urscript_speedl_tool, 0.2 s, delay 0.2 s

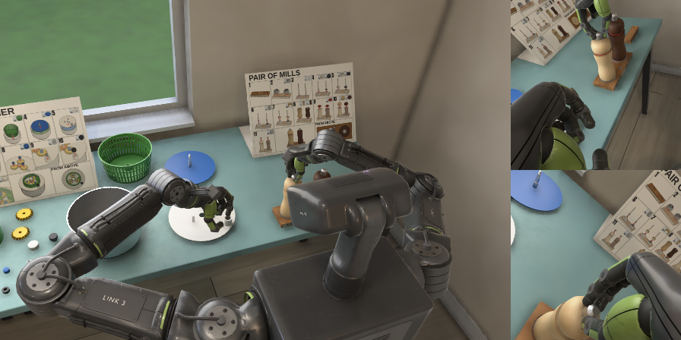R 171 897 966, -1 100 0, -38 0 92, 9, tips 15 35 124, 24 58 125, 6 60 125, -10 43 56, -22 42 51. L -22 861 746, 36 92 -16, -41 0 -91, 14, tips 18 -26 107, 17 -68 108, 6 -44 74, -10 -40 66, -22 -39 59. Base. Camera 1079, 4 67 74, 100 -6 0

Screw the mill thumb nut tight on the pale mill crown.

speedl(in_tool([-0.004, -0.001, -0.013, 0.00, 0.01, -0.66]), a=5) # right
rq_move(208) # right
set_thumb([-0.001, -0.010, 0.000]) # right
set_index([0.001, 0.010, 0.000]) # right
set_middle([-0.001, 0.011, 0.000]) # right
set_ring([0.000, 0.000, 0.000]) # right
set_little([0.000, 0.000, 0.000]) # right
speedl(in_tool([0.002, -0.002, 0.001, 0.00, 0.00, 0.00]), a=5) # left
rq_move(217) # left
set_thumb([0.000, 0.000, 0.000]) # left
set_index([0.000, 0.000, 0.000]) # left
set_middle([0.000, 0.000, 0.000]) # left
set_ring([0.000, 0.000, 0.000]) # left
set_little([0.000, 0.000, 0.000]) # left
set_base([0.000, 0.000, 0.00])
